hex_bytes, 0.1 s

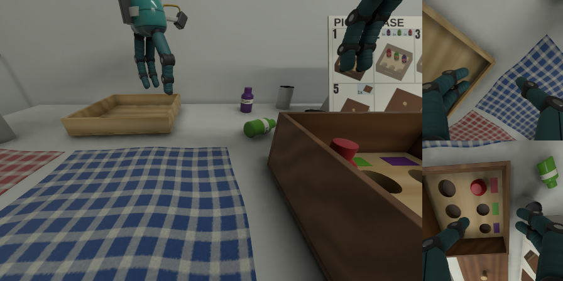R 199 6 187, 0 100 0, -1 0 100, 73, tips 0 -46 146, 12 45 147, -12 45 146. L -115 57 348, 0 100 0, 64 0 -77, 74, tips 0 46 146, 12 -45 147, -12 -45 147. Base. Head 0 30. Camera 986, 0 50 87, 100 0 0

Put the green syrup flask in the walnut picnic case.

8008008008008008006A88008008008008008008008008008008008008008008006A480080080080080080080080080080D75B7CC800800
